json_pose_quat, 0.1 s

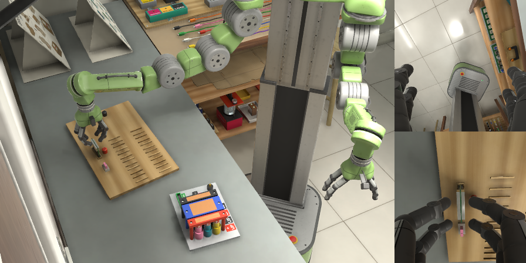R 462 -644 98, 0 0 -100, -75 67 0, 24, tips 19 -20 146, 18 20 147, -18 20 146, -18 -20 146. L 491 272 160, 0 0 -100, 31 -95 0, 126, tips 18 74 147, 18 -74 147, -18 -74 147, -18 74 147. Base. Camera 1603 145 1415, -68 -23 -70, -31 95 -1
{"right": {"position": [0.462, -0.644, 0.098], "rotation": [0.000, 0.409, -0.913, -0.001], "gripper": 0.024, "thumb": [0.019, -0.020, 0.146], "index": [0.018, 0.020, 0.147], "middle": [-0.018, 0.020, 0.146], "ring": [-0.018, -0.020, 0.146]}, "left": {"position": [0.491, 0.272, 0.160], "rotation": [0.000, 0.988, 0.156, -0.001], "gripper": 0.126, "thumb": [0.018, 0.074, 0.147], "index": [0.018, -0.074, 0.147], "middle": [-0.018, -0.074, 0.147], "ring": [-0.018, 0.074, 0.147]}, "base": [0.000, 0.000, 0.000]}

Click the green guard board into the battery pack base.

{"right": {"position": [0.461, -0.643, 0.098], "index": [0.018, 0.021, 0.147], "middle": [-0.018, 0.021, 0.147], "ring": [-0.018, -0.020, 0.147]}}
